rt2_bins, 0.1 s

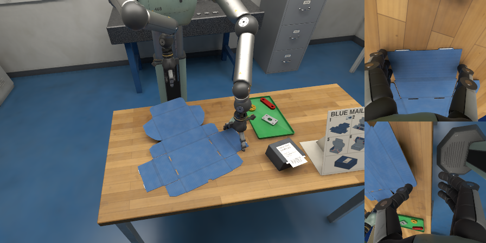R 257 -37 164, 21 0 -98, -98 0 -21, 54, tips 0 -37 145, 23 35 146, 0 35 147, -23 35 146. L 624 246 12, 1 1 -100, 99 15 1, 126, tips 0 80 142, 23 -82 142, 0 -81 143, -23 -80 143. Base. Camera 1257 -117 869, -68 9 -72, 18 98 -4

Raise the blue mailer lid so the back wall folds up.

0 128 128 128 128 128 128 143 128 128 128 128 128 128 128 128 128 128 128 128 127 128 128 127 128 120 0 128 128 128 128 129 128 128 128 128 128 128 128 128 128 128
